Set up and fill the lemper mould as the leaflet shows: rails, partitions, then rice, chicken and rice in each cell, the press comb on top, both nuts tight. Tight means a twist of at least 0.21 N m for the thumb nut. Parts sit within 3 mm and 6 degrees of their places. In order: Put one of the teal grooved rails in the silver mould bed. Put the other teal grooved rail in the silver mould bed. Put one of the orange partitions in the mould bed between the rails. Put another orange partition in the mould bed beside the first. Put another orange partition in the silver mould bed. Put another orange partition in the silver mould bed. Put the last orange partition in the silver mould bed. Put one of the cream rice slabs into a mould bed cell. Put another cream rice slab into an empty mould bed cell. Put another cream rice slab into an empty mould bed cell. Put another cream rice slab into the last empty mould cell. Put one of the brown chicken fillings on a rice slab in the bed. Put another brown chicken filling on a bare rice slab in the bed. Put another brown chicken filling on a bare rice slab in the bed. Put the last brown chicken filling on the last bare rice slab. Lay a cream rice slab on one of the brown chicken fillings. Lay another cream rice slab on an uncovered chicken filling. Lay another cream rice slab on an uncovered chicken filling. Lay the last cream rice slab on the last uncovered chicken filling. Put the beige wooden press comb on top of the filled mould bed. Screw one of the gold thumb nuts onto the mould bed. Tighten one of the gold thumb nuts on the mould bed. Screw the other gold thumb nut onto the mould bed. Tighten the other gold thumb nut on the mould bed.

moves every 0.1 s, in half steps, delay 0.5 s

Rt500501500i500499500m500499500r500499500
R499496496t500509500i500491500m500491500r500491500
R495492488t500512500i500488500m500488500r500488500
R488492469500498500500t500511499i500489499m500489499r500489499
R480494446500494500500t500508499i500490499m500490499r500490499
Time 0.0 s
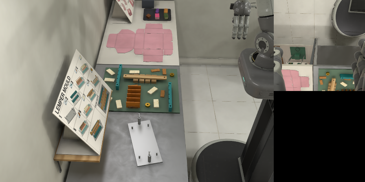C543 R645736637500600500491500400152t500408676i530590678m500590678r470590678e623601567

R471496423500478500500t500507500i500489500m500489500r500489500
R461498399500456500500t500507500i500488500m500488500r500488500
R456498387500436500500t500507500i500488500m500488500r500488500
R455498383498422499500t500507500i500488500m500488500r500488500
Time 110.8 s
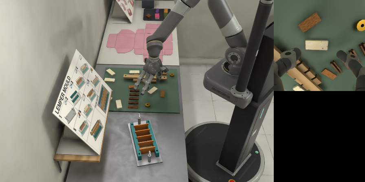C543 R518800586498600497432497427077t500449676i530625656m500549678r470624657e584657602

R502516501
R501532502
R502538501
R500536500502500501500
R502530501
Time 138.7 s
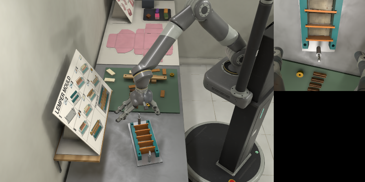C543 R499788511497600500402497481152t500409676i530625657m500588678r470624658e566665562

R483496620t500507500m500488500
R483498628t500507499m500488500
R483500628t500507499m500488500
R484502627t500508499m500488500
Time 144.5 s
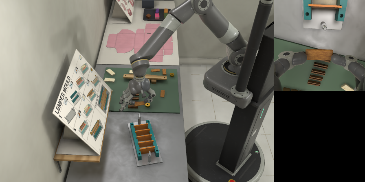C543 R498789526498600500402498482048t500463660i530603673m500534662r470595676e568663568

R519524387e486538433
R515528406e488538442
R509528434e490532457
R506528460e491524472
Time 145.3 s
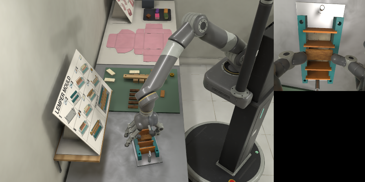C543 R505798476498600500402498482048t500463660i530600675m500534662r470594676e561678541

hold
hold
R500506500
R500516500
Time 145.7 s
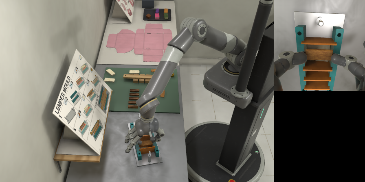C543 R505800474498600499402498481048t500463660i530600675m500534662r470594676e560680540

R500524500
R500526500
R502516501
hold
hold
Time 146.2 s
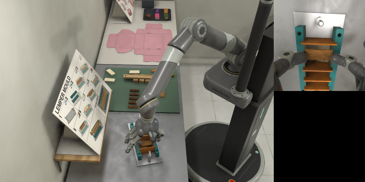C543 R505802474498600499402498481048t500463660i530600675m500534662r470594676e560680539

hold
R500498500t500505498i500499500m500492497
R500496500t500502499m500497499
R500494500t500499501i500501500m500501501
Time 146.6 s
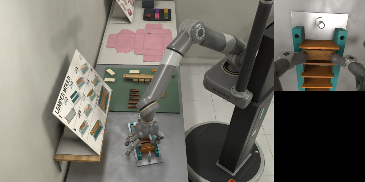C543 R505806474498600499402498481048t500463660i530600675m500534662r470594676e559682539

R500492500502500501500t500498504i500501500m500502504
R500488500
R500486500t500498502i500509495m500502502r500511494
R500482500i500516489r500520489
R503476505i500517488m500502500r500520489
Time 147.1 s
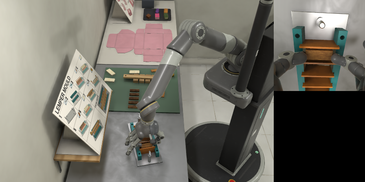C543 R505805474498600499402498481048t500463660i530599675m500534662r470594676e559682539

R509472526500498500500i500509493r500515490
R514470552500494500500t500499500i500508494r500512491
R519474583500484500500r500509492
R526478603501474498500i500506495r500507494
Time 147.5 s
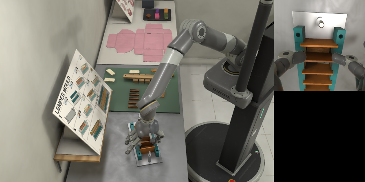C543 R505802474498600500402498481052t500461663i530605672m500536665r470599674e560680539

R529484613501466498500i500505496
R531488615501460498500i500505496
R531492615501454498500
R530494617501452498500i500505496
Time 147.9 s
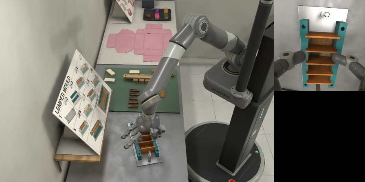C543 R507796482497600500403497477054t500460663i530615665m500538665r470619661e564672547

R530496617501450498500i500504496
R530498617501448498500r500501500
R530502617501450498500e531480572
R531506615501450498500e532486570
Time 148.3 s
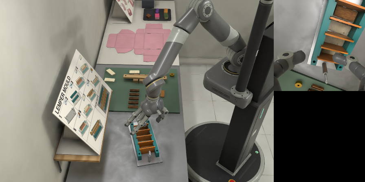C543 R515793510497600499415497447055t500460664i530621661m500538665r470624657e571661564

R528508617502452499500e533488564
R529512615502456499500e533492558
R529518615501460498500
R530524611501464498500
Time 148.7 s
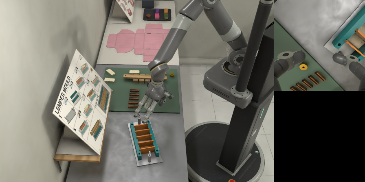C543 R521793532498600498438497422055t500460663i530624657m500538665r470625656e579655580

R524528595500474500500
R518530572502484501500
R513528548502492499500
R507524525
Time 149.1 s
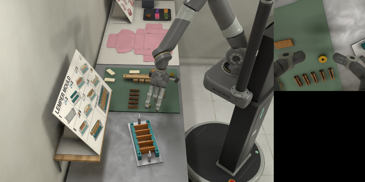C543 R527795558499600498470498405055t500460663i530625657m500538665r470625657e587653594

R503516511
hold
hold
hold
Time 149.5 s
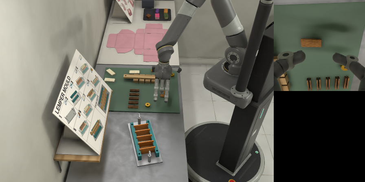C543 R533801577499600497487497401055t500460663i530625657m500538665r470625657e589655602

R500516500
R499532502500502500500
R499540502
R499536502
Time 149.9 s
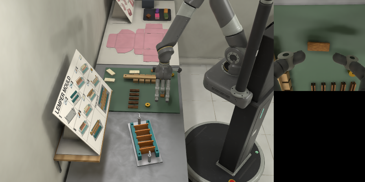C543 R533804579500600498488498401055t500460663i530625657m500538665r470625657e588655603

R500530500
R500520500
R500510500
R502502501
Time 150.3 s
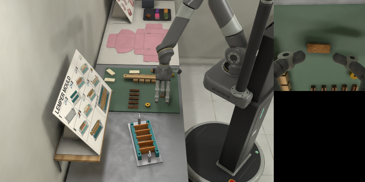C543 R533810579500600498487498401055t500460663i530625657m500538665r470625657e583658604

hold
hold
R500500500t500503497m500496495
Rt500508496m500499500
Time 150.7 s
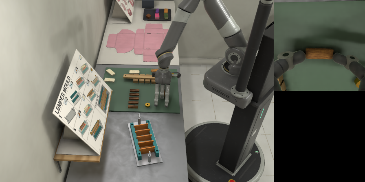C543 R533815579500600498487498401055t500460663i530625657m500538665r470625657e579661604

Rt500504499i500498502m500495499r500499501
Ri500494505r500496503
Rt500500501i500493506m500495499r500495505
R500500500i500492506r500495504
R500496500t500502499i500493505m500496498r500493505
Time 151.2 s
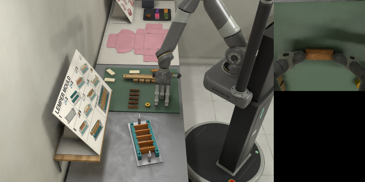C543 R533815579500600498487498401051t500462662i530625657m500536663r470625657e579661603

R500492500i500494505
R500490500t500503498i500496503r500494505
R500484500i500496503m500496498r500494504
R501476498t500504498i500496503m500494498r500493505
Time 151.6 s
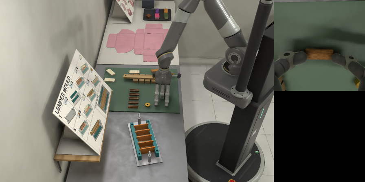C543 R533814579500600498487498401049t500463661i530618662m500535664r470620661e579661603

R498458491i500494503m500493497r500496503
R494442479500502500500t500505498i500494503m500492497r500495503
R485436452500512500500i500495503m500491497r500495503
R475436422500522500500t500506497i500494504m500491496r500496502
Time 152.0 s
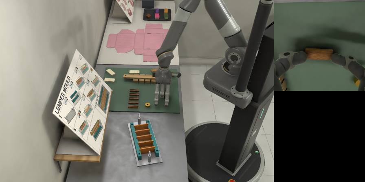C543 R533812579500600498487498401048t500463661i530612667m500534663r470613666e581659603

R470446402500530500500i500493504m500490496r500495503
R468458395501538498500r500494503
R468472390499544498500i500495502r500494503
R464480387498548499500i500496502r500495502
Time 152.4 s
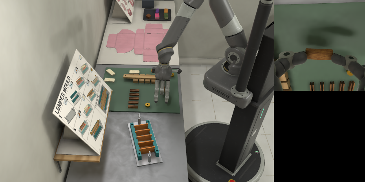C543 R531800574499600498483498402048t500463660i530605671m500534663r470606671e588654600

R466488388499550502500t500506498i500496502r500495502
R466494388499552502500
R467498386500552500500
R465502385498552499500
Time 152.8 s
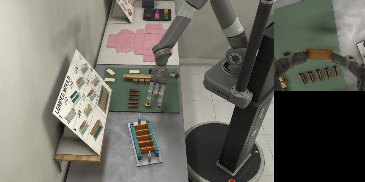C543 R524791551499600499456499410047t500463660i530599674m500534662r470600674e586652588

R465508385499550502500
R466512388499548504500
R466518388499542504500
R467524392499536502500
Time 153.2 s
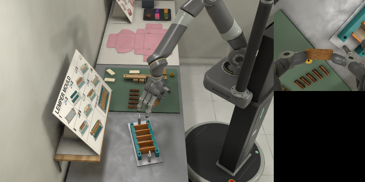C543 R517789526499600500424499435047t500463660i530595676m500534662r470596676e576657574

R471530408499528502500
R477532429498518501500
R486528456498508501500
R492524479
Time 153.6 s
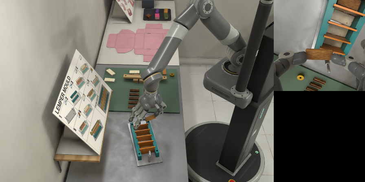C543 R509792501498600500406498466047t500463660i530595676m500534662r470596676e567665558

R496516493
hold
hold
R501498502499500502500
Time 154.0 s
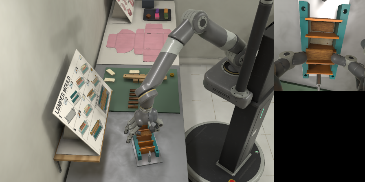C543 R504798485499600501402499481047t500463660i530595676m500534662r470596676e561676546

hold
hold
R500508500
R502516501
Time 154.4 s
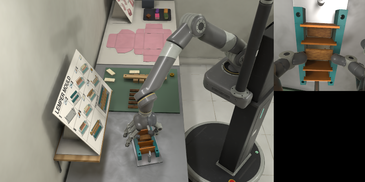C543 R503800484498600500402498481047t500463660i530595676m500534662r470596676e560677545

R502524501
R502524501
R502516501
hold
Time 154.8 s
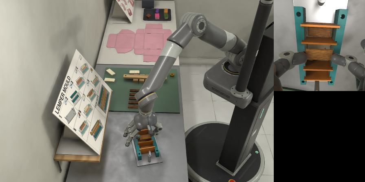C543 R504801484498600500402498481047t500463660i530595676m500534662r470596676e560677545

hold
hold
hold
R500498500t500503499m500495498
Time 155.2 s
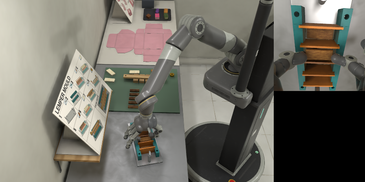C543 R504806484498600500402498481047t500463660i530595676m500534662r470595676e559679544

R500496500t500499500m500499500
R500494500t500498503m500502503
R500492500t500499502
R500490500t500498503i500505497r500505497
R499486502i500516491m500502501r500515492
R501480502i500520489r500517491
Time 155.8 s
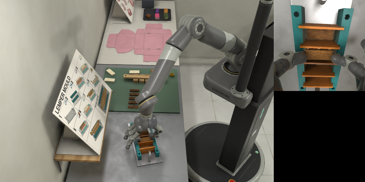C543 R504805484498600500402498481048t500463660i530595676m500534662r470595676e559679544

R502476507t500499500i500519488r500521487
R506474529500502500500i500515489m500501500r500515489
R513474556500504500500i500506495m500501500r500511491e515466542
R520476587500514500500
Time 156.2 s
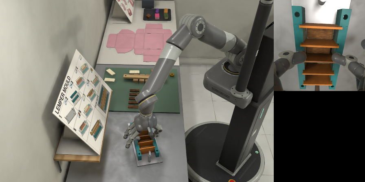C543 R504803484497600500402497481052t500461663i530600674m500536665r470600673e560678545

R525480607501524498500i500505496r500503497
R528486617501532498500i500505496r500505496
R530490619501538498500i500505496
R529490621501542498500i500503497
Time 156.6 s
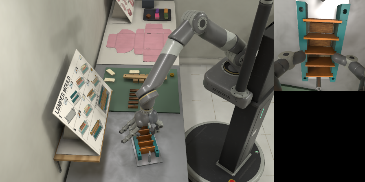C543 R505798490497600500402497482054t500460663i530618663m500537665r470620661e563672550

R527492621500544500500r500504496
R527494621500548500500
R529496621501550498500r500503497
R529498621501552498500r500504496
